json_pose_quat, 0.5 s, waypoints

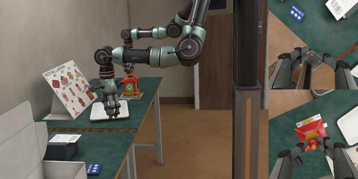R 557 -400 176, 1 4 -100, 31 95 4, 21, tips 0 -20 145, 12 16 147, -12 18 147. L 458 401 173, 0 0 -100, 68 -74 0, 26, tips 0 22 146, 12 -20 146, -12 -20 146. Base. Camera 93 1531 583, 22 -94 -26, -98 -20 -7
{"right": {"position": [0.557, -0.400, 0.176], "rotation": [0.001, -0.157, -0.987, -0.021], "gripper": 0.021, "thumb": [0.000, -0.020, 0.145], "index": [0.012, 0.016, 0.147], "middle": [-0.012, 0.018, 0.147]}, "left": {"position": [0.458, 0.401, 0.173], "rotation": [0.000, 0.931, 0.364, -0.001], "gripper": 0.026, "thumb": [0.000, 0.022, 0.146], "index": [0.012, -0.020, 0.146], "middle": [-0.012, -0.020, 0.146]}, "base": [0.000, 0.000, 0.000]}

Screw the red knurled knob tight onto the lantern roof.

{"right": {"position": [0.557, -0.399, 0.176], "rotation": [-0.009, -0.505, -0.863, -0.018], "gripper": 0.002, "thumb": [0.000, 0.003, 0.135], "index": [0.012, 0.000, 0.139], "middle": [-0.012, -0.001, 0.139]}, "left": {"index": [0.012, -0.021, 0.147], "middle": [-0.012, -0.021, 0.147]}}
